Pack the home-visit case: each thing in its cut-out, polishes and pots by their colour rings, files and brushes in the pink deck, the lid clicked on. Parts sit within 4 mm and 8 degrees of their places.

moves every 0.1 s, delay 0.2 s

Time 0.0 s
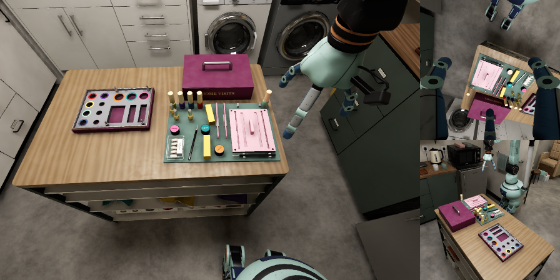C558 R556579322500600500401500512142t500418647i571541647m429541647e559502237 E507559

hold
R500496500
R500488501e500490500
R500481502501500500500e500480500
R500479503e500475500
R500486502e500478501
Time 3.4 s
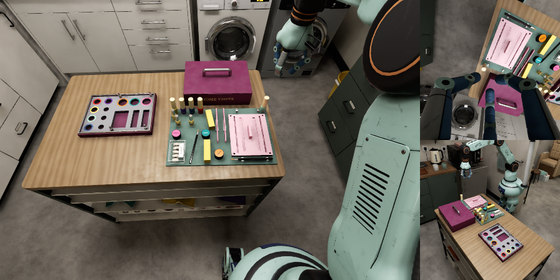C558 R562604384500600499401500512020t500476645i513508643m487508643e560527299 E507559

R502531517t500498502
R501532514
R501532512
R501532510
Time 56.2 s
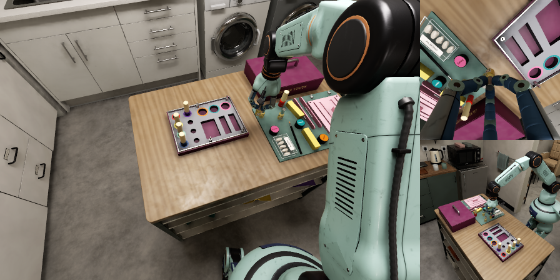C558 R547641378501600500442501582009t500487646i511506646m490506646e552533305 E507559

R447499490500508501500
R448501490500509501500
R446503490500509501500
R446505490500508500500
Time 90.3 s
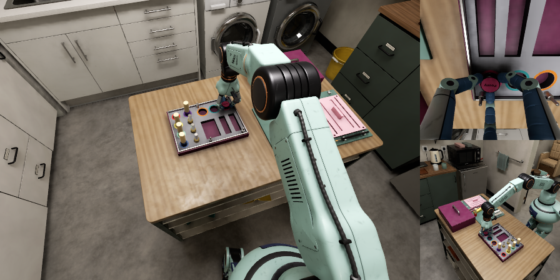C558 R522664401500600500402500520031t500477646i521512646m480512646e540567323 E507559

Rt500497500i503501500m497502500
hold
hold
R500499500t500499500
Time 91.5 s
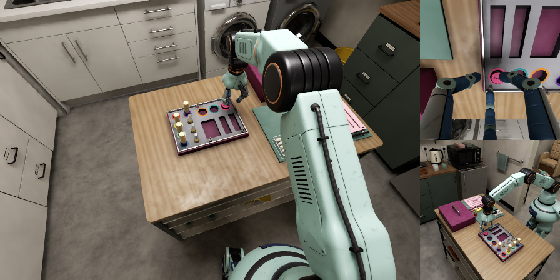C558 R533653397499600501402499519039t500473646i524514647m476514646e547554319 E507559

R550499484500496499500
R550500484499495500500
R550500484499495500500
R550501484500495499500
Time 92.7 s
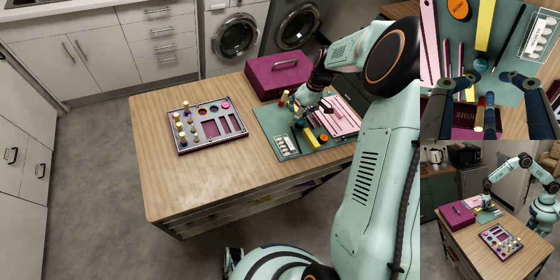C558 R595653377500600500400500502039t500473646i524514647m476514646e577541309 E507559

hold
R501500500
hold
hold
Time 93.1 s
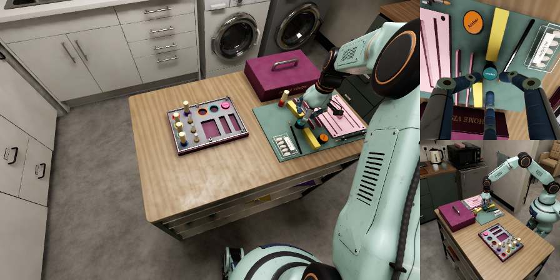C558 R600653376500600500400500502039t500473646i524514647m476514646e579541309 E507559

hold
R499506500t500497500i503502500m498501500
R499513499
R499518499i502501500m498501500
R500519500501499500500
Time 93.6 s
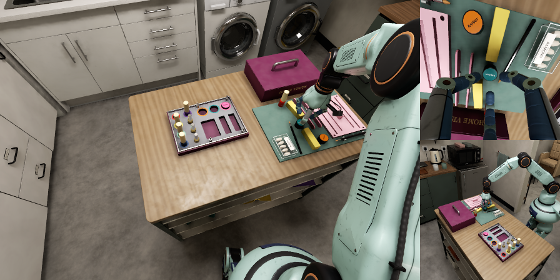C558 R600656376500600499400500502043t500471646i526515647m475515647e579542310 E507559

R500517500
R500511500
R500506500
hold
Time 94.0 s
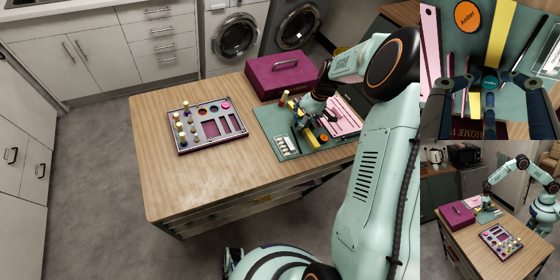C558 R599663376500600500400500501045t500470646i526515647m474515647e580546312 E507559

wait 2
Rt500505500i496498500m504497500
hold
Rt500505500i496498500m504498500
Rt500505500i496498500m504498500
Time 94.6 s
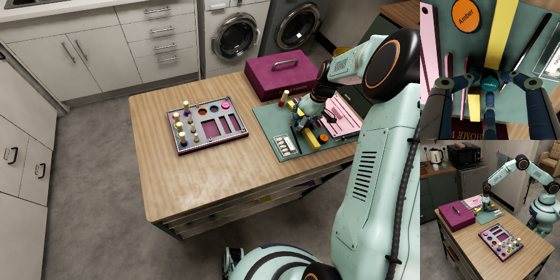C558 R600664376500600500400500501043t500471646i526515647m474515647e580546312 E507559

Rt500505500i496498500m504498500
Rt500499500i496497500m501500500
Rt500504498i494496497m506496497
Rt500510496i488493494m512493494
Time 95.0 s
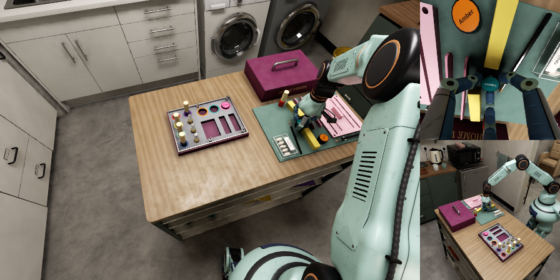C558 R600664376500600500400500501033t500476647i521512647m478513647e580546312 E507559

hold
hold
R499496500
R497489501
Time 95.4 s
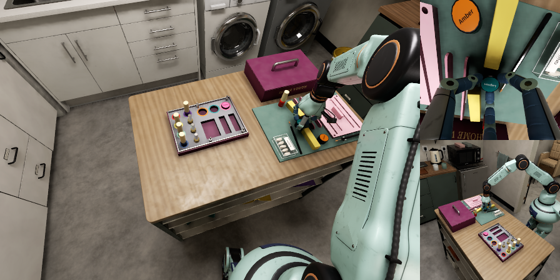C558 R599664376500600500400500501031t500477646i520512646m479512646e580546312 E507559

R487485503500499500500
R473485506500496500500
R461487509499492500500
R455490511499488500500
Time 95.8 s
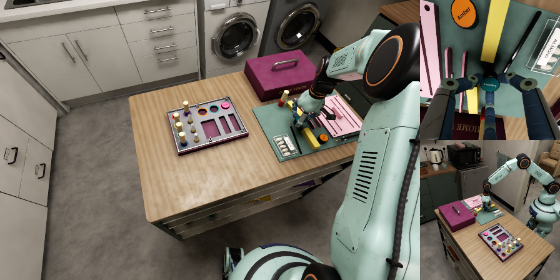C558 R593658378500600501400500499031t500477646i520512646m479512646e576543311 E507559

R452492512500485500500
R450494512500483501500
R451496511500482501500
R451497511500480500500m512493495
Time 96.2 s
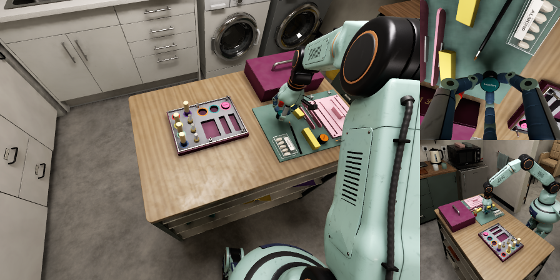C558 R573654382500600500403500477031t500477646i520512646m479512646e565542312 E507559

R451498511500479500500
R450499512500479501500t500510496
R450500511500479501500
R451499511501479501500
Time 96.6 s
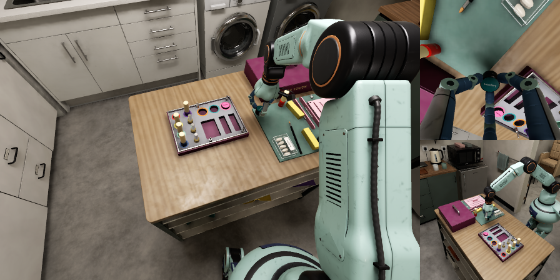C558 R554654386500600500413500451031t500477646i520512646m479512646e557544314 E507559

R451500511501480500500
R451501511500482500500
R452503511500484501500
R452504511500486501500i488493494m513493494
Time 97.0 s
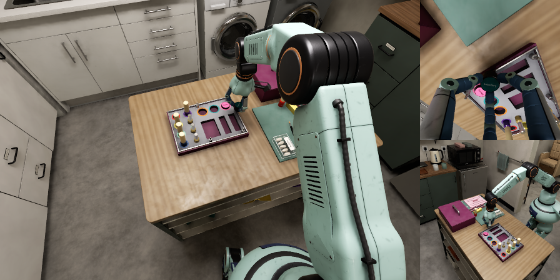C558 R529653392500600500434500425031t500477646i520512646m479512646e544551317 E507559

R458505510500489500500
R467508508500494500500t500511495i487493494m514492494
R480508505501497501500
R492507502501499501500t500512495i486492493m515491493
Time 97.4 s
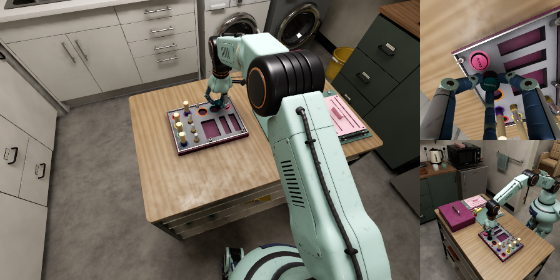C558 R511656396501600499447500415031t500477646i520512646m479512646e534562319 E507559

R499505500
hold
hold
hold
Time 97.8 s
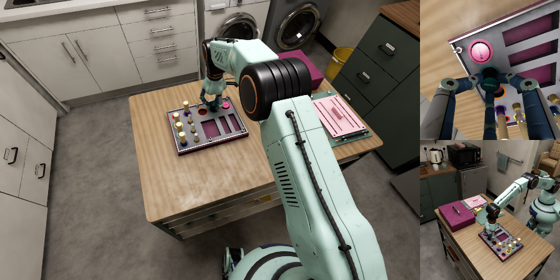C558 R509658397500600500448500414030t500478646i520512646m479512646e533563320 E507559

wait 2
R500501500
R501503501
R501504501
R501505500
R500504500
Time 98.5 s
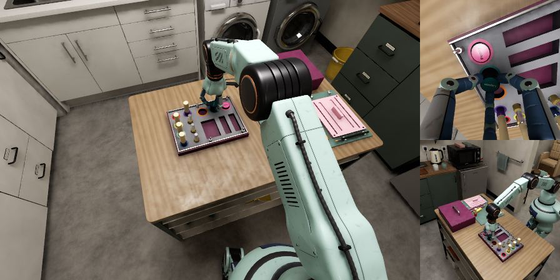C558 R509659397500600500448500414030t500478646i520512646m479512646e533564320 E507559

R500503500
R500504500
R500506500
R500507500
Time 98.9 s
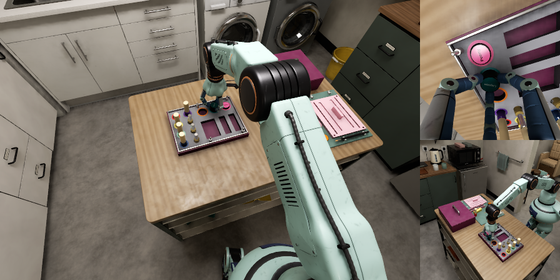C558 R509661397500600500448500414030t500478646i520512646m479512646e533565320 E507559

R500506500
R500504500
hold
hold
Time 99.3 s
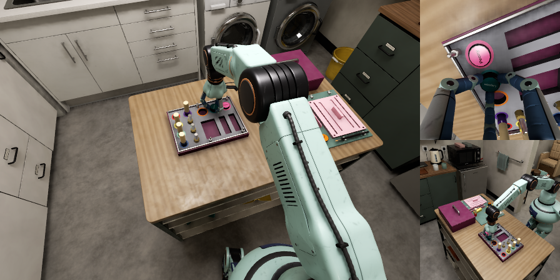C558 R509663397500600500448500414030t500478646i520512646m479512646e533566321 E507559

Rt500509497i489494495m512494495
Rt500503499i496498499m504498499
Rt500499500i501501500m499500500
Rt500497500i503502500m497501500
Rt500495500i504502500m496502500
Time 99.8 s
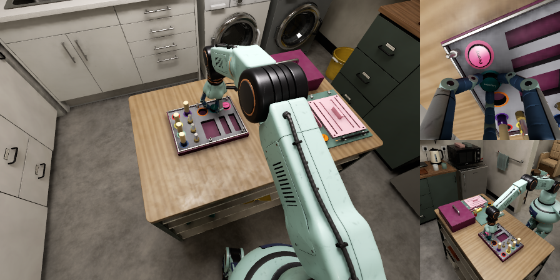C558 R509664397500600500448500414032t500477646i521512646m478512647e533567321 E507559

Rt500494500i505502500m495503500
Rm497502500
Ri502501500m499501500
R500499500
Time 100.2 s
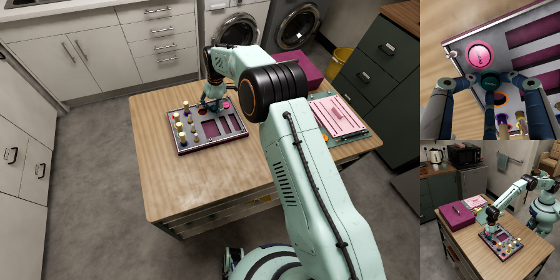C558 R509664397500600500448500414043t500471647i525514647m474514647e533567321 E507559

R502492499
R506485498
R521485492500501500500
R537488487500503500500
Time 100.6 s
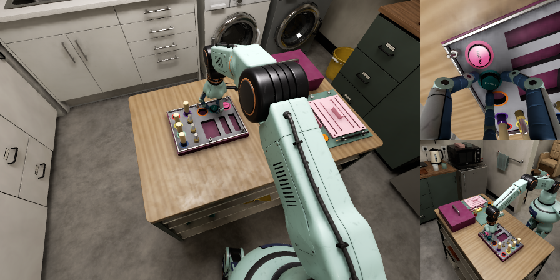C558 R510661396500600500448500414045t500470646i526515647m473515647e534564320 E507559

R547490483500506500500
R549493482499507500500
R550495482499509500500
R550496482500510499500
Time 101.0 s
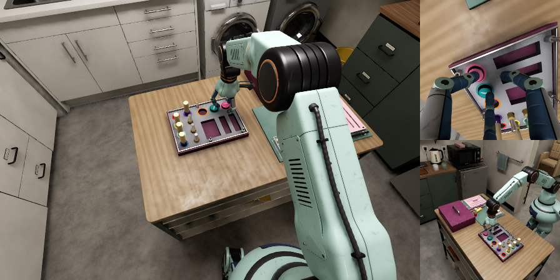C558 R526656391499600501443500418045t500470646i526515647m473515647e544550316 E507559

R552496481500511499500
R552497481499511500500
R552498481499512500500
R551498482499512499500
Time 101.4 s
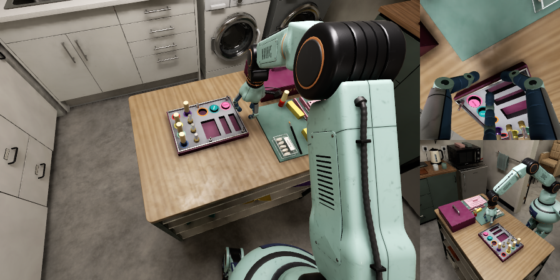C558 R549655382499600501431500428045t500470646i526515647m473515647e555541312 E507559

R550498482499512499500
R550498482500512500500
R550498482500512500500
R551499481499512499500
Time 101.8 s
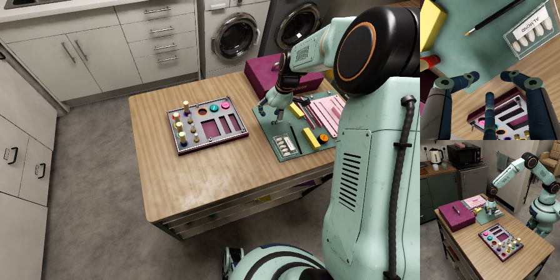C558 R572654374499600500419500442045t500470646i526515647m473515647e567536307 E507559

R551499481499511499500
R551499481500510499500
R550500481500509499500
R550500482500508500500
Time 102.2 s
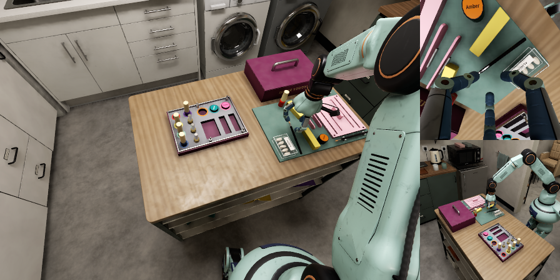C558 R591653367499600500411499455045t500470646i526515647m473515647e575534304 E507559

R542500485500506500500
R532500489499503499500
R520500493499501499500
R510500496
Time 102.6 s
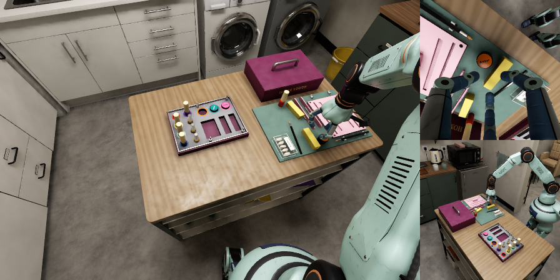C558 R614653359499600500406499467045t500470646i526515647m473515647e586534300 E507559

R504500498
hold
hold
hold
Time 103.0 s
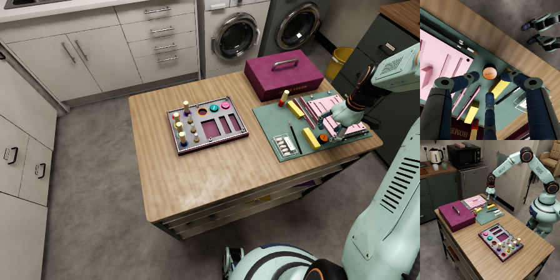C558 R618653357500600500405500467045t500470646i526515647m473515647e588534300 E507559

hold
R499506500
R499513500
R499518500
R500520500501501500500
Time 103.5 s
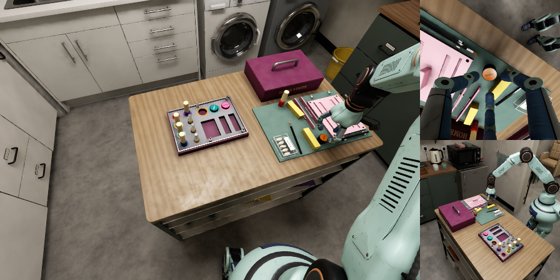C558 R618655357500600499406500467045t500470646i526515647m473515647e588535300 E507559

R500518500
R500512500
R500506500
hold
